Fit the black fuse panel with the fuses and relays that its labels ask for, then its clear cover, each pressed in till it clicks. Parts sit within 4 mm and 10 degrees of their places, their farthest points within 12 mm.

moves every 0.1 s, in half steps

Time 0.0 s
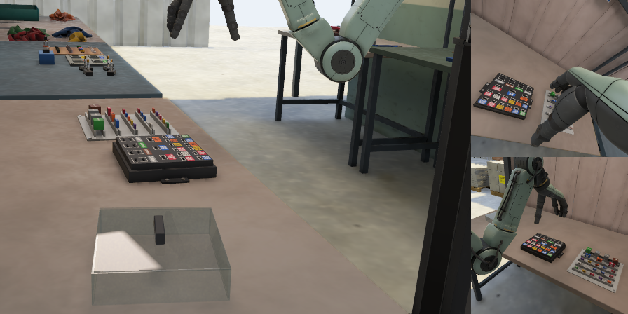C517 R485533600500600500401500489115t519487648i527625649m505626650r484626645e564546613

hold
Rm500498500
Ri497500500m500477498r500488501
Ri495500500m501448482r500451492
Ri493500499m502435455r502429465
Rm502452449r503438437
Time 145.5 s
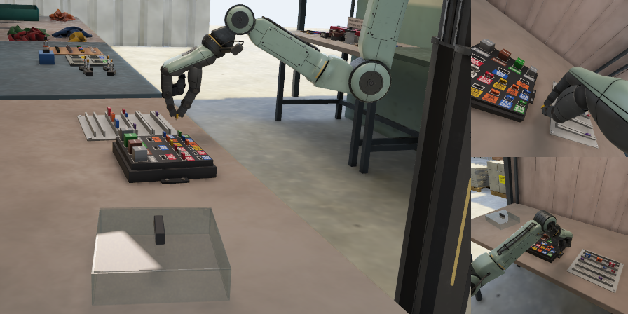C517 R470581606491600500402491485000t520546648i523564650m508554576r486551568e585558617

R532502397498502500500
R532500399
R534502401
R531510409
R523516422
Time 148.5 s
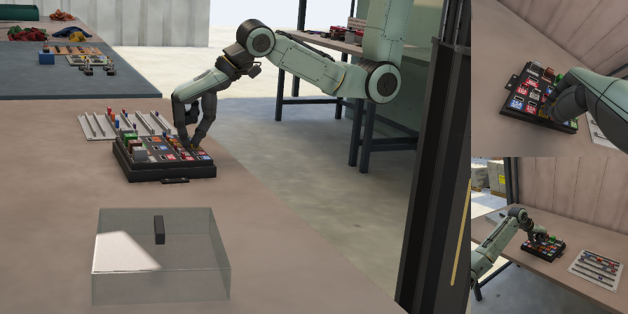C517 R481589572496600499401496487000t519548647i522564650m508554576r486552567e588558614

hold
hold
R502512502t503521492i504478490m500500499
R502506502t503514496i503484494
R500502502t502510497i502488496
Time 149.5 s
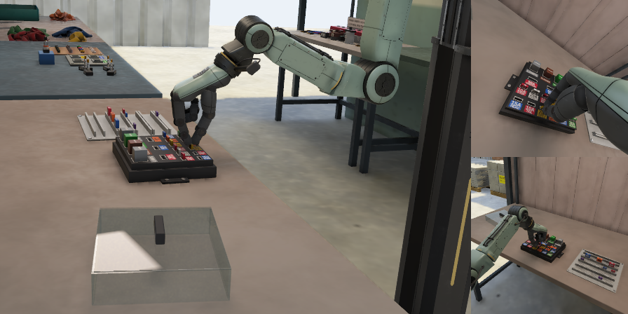C517 R481588573498600500401498487000t519548648i522563650m508554577r486551569e587558614

Ri500499500m500499505r500498504
Rm500499505r500499504
Rt500501500
Rt500498500i499503500m500500503r500499503
R500498500t500493501i499509501m500500505r500499505
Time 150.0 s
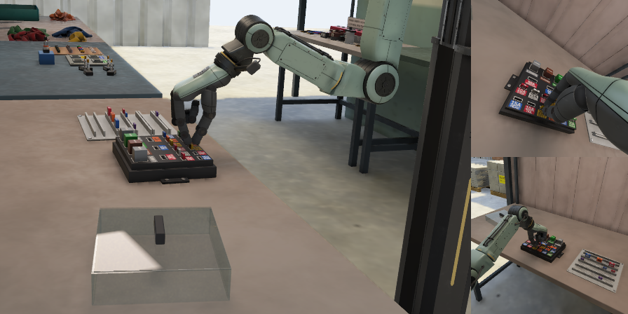C517 R481588573498600500401498487000t519546648i522564650m508552584r486549574e587558614

Rt500490501i498514501m499500506r500499506
Rt500491501i499511500m499500505
hold
Rm500500501
hold
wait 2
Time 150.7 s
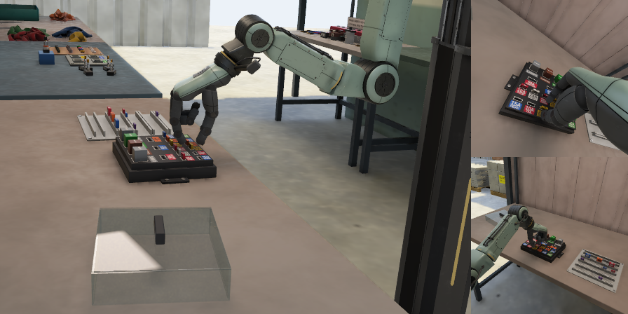C517 R481587572498600500401498487010t519536649i521576650m508552590r486548579e587558614

hold
R500498500
R500494500
R498484504
R493478513
R478482540
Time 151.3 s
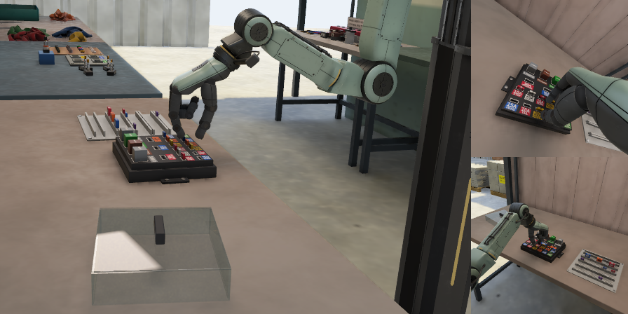C517 R480584575497600500401497487010t519536649i521576650m508552590r486548580e586558613

R461490569500500502500
R454496584
R451498588500500502500
R451500588
R451500588502500502500
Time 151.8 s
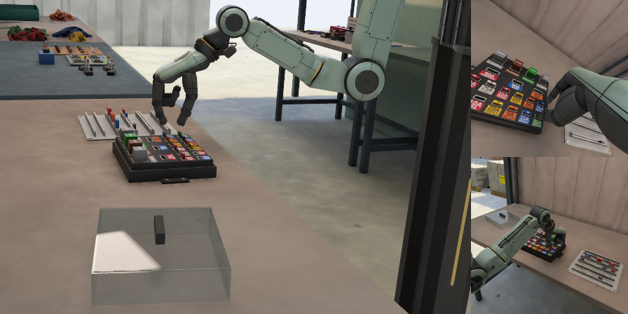C517 R467583598496600499401496487010t519536649i521576650m508552590r486548580e580557615

R449500588
R451500590502500502500
R451500590500498504500
R451500588
R451500588502500502500
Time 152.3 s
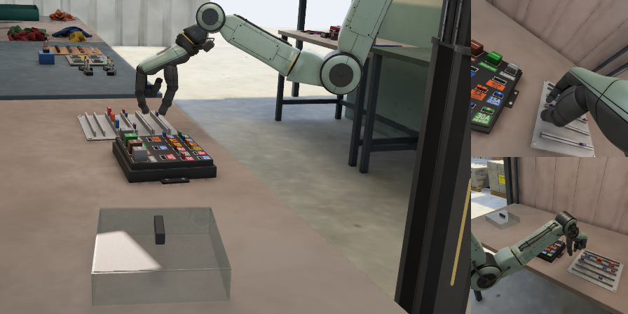C517 R453583622495600499401495486010t519536649i521576650m508552590r486548580e568555620

R451498588
R451498588502500502500
R451500588500500504500
R451500590
R451500590
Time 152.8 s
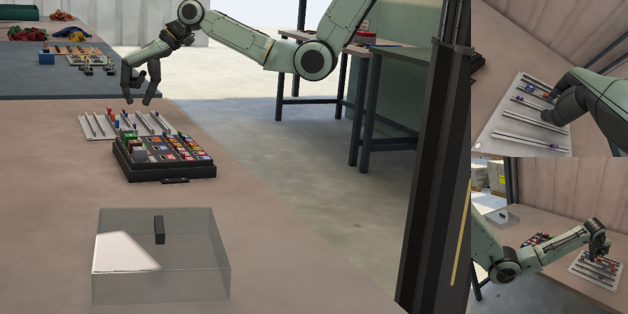C517 R440583647493600499401493486010t519536649i521576650m508552590r486548580e554549630

R451500588502500502500
R452502586
R457508576
R466516563502500504500
R480522538
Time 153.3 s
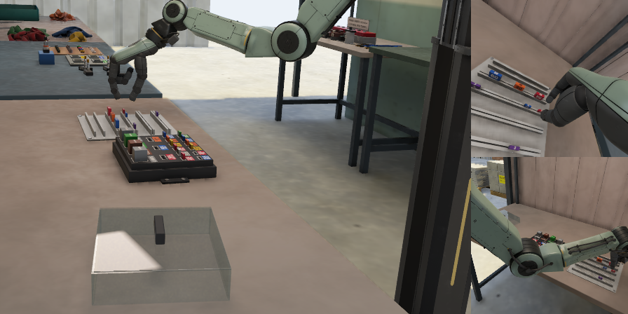C517 R428586668492600499401492485010t519536649i521576650m508552590r486548580e541539641

R493522515
R498514502500500500500
hold
hold
hold
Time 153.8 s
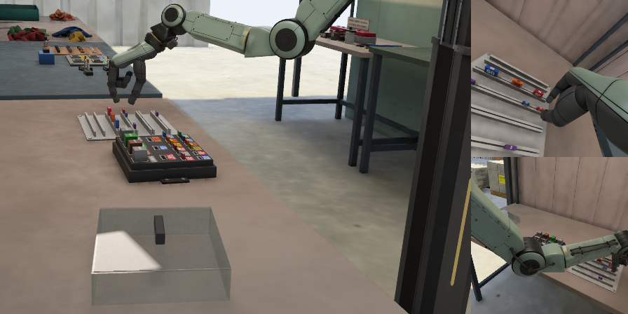C517 R428588669491600499402491485010t519536649i521576650m508552590r486548580e539538643

R501512494t500505499i500497500
R501522492t500507499i500496500
R501526494t500506500i500496500
R500522496t500504500i500495500
R500514498t500503500i500495500
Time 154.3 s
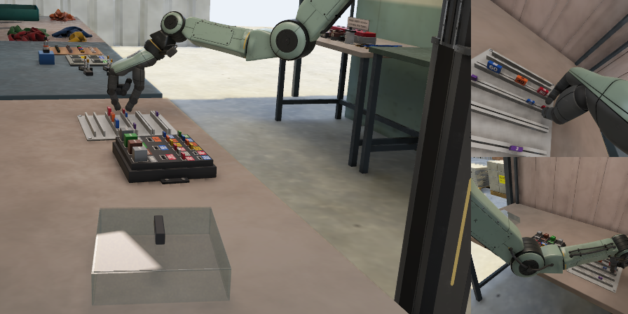C517 R428593667492600499402491485000t519542649i521571650m508552590r486548580e540539642

R500506500t500504500i501495500
R500502500t500504500i501495500
Rt500504500i501495500
Rt500502500
Rt501505498i501495498m500500499r500500499
